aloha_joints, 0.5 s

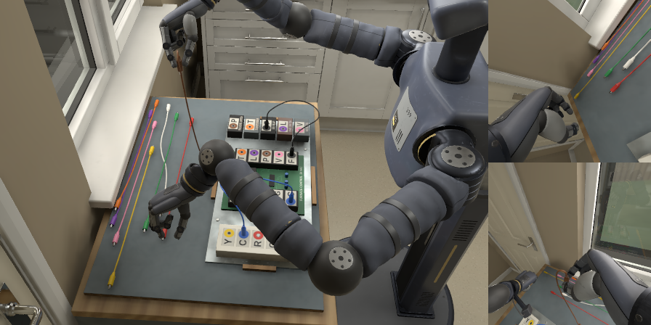R joints 97 11 -48 62 76 -79 52, 647 39 417, -11 63 -77, 99 16 0, 0, tips 15 38 124, 16 59 126, 7 45 63, -10 43 56, -22 42 51. L joints 83 45 -75 91 46 -85 35, 650 300 143, 0 37 -93, -100 1 0, 10, tips 15 -30 124, 15 -65 126, 6 -44 74, -10 -40 66, -21 -39 60. Torso joints 631. Base. Camera 445 889 977, 5 -70 -71, -100 -8 1
[1.449, 0.788, -1.310, 1.594, 0.799, -1.484, 0.618, 0.10, 0.015, -0.030, 0.124, 0.015, -0.065, 0.126, 0.006, -0.044, 0.074, -0.010, -0.040, 0.066, -0.021, -0.039, 0.060, 1.698, 0.192, -0.833, 1.079, 1.321, -1.386, 0.916, 0.00, 0.015, 0.038, 0.124, 0.016, 0.059, 0.126, 0.007, 0.045, 0.063, -0.010, 0.043, 0.056, -0.022, 0.042, 0.051, 0.631, 0.000, 0.000, 0.000]

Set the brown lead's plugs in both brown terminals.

[1.451, 0.787, -1.309, 1.593, 0.800, -1.485, 0.618, 0.10, 0.015, -0.030, 0.125, 0.015, -0.065, 0.126, 0.006, -0.044, 0.074, -0.010, -0.041, 0.065, -0.021, -0.039, 0.060, 1.713, 0.088, -0.856, 1.002, 1.275, -1.342, 0.942, 0.00, 0.017, 0.050, 0.120, 0.018, 0.046, 0.123, 0.007, 0.045, 0.064, -0.011, 0.043, 0.056, -0.022, 0.041, 0.052, 0.631, 0.000, 0.000, 0.000]
